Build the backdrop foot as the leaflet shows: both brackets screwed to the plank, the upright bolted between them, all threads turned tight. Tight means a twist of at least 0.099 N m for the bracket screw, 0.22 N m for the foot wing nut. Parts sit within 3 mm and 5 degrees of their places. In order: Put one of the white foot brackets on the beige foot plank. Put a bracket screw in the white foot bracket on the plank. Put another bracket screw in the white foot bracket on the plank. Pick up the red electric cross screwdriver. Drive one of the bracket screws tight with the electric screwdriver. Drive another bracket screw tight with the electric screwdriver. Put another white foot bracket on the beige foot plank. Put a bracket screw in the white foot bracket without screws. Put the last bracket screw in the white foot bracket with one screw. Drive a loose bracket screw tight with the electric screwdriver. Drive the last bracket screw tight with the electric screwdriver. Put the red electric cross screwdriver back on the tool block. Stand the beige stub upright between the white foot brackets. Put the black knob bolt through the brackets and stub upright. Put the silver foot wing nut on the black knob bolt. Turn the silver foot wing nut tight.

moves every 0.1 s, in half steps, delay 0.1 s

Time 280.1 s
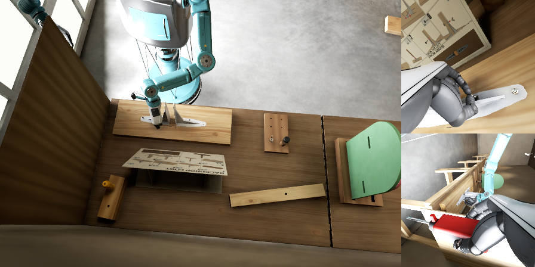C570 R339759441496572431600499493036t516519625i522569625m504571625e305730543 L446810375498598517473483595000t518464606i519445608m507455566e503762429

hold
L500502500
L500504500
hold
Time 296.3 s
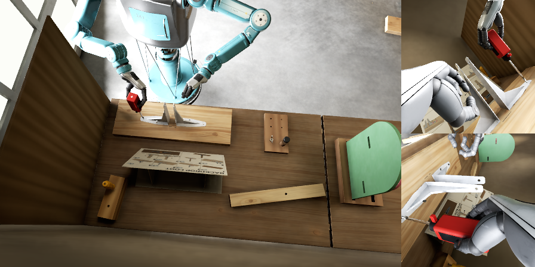C570 R426768381478572435594498465036t515519625i521570625m504571625e357750458 L481788397455570444534571562005t518467606i518438607m506456574e566740471

R501502501
hold
R499502501
Rt504534489
hold
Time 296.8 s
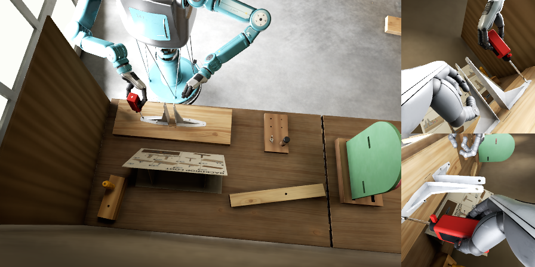C570 R426768381478572435594498465036t514519624i520570625m504571625e357751459 L481788397455570444534571561005t518467606i518438607m506456574e566740471

R500502500
hold
R500506500
R500510500
R500512500
hold
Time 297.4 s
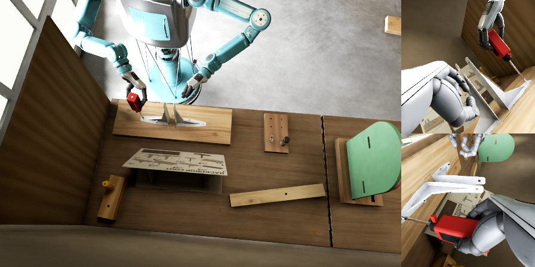C570 R426768381478572434594497465036t514519624i520570625m504571625e357751459 L481788397455570444535571561005t518467606i518438607m506456574e566740471

hold
hold
hold
hold
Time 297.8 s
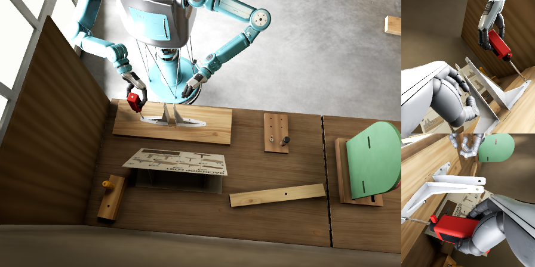C570 R426768381478572434594497466036t514520624i520570625m504571625e357751459 L481788397455570444534571561005t518467606i518438607m506456574e566740471

R499510499
hold
R499510499
hold
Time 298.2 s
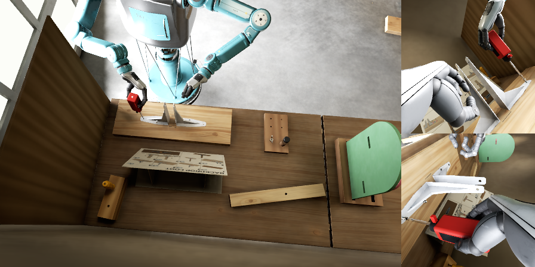C570 R426769381478572434594497466036t514520624i520570625m504571625e357751459 L481788397455570444534571561005t518467606i518438607m506456574e566740471

hold
R499510499
hold
hold
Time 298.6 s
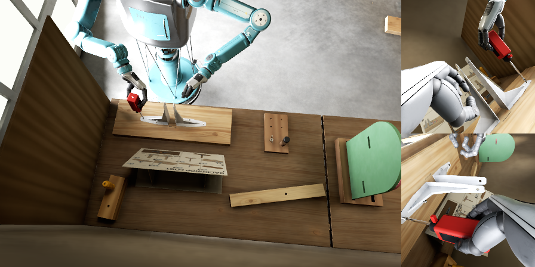C570 R426769381478572434594497466036t514520624i520570625m504571625e357751459 L481788397455570444534571561005t518467606i518438607m506456574e566740471

hold
Rt506534489i500479494
R497510500
hold
